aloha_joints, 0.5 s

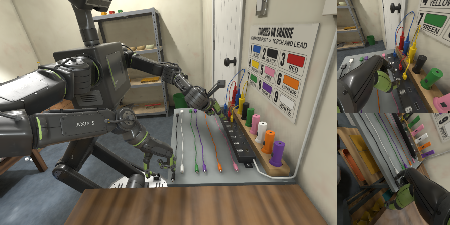R joints 70 95 -102 143 36 -50 39, 293 -325 823, -4 -22 -98, 91 39 -13, 49, tips 15 3 124, 15 90 125, 6 44 75, -10 40 66, -21 39 60. L joints 70 -14 -89 59 26 -115 168, 554 -37 862, 60 5 -80, 2 -100 -5, 12, tips 15 -28 124, 16 -67 126, 7 -43 70, -10 -41 61, -22 -40 55. Torso joints 383. Base. Camera 396 -733 1241, -11 89 -44, 99 7 -11
[1.222, -0.236, -1.553, 1.032, 0.456, -2.009, 2.932, 0.12, 0.015, -0.028, 0.124, 0.016, -0.067, 0.126, 0.007, -0.043, 0.070, -0.010, -0.041, 0.061, -0.022, -0.040, 0.055, 1.213, 1.662, -1.774, 2.492, 0.629, -0.880, 0.689, 0.51, 0.015, 0.003, 0.124, 0.015, 0.090, 0.125, 0.006, 0.044, 0.075, -0.010, 0.040, 0.066, -0.021, 0.039, 0.060, 0.383, 0.000, 0.000, 0.000]

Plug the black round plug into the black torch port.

[1.434, -0.115, -1.823, 1.342, 0.799, -2.016, 2.848, 0.12, 0.015, -0.028, 0.124, 0.015, -0.065, 0.126, 0.006, -0.043, 0.073, -0.010, -0.041, 0.064, -0.021, -0.040, 0.058, 1.201, 1.684, -1.802, 2.506, 0.499, -0.892, 0.754, 0.51, 0.015, 0.003, 0.124, 0.014, 0.090, 0.126, 0.006, 0.044, 0.075, -0.010, 0.040, 0.067, -0.020, 0.039, 0.059, 0.384, 0.000, 0.000, 0.000]
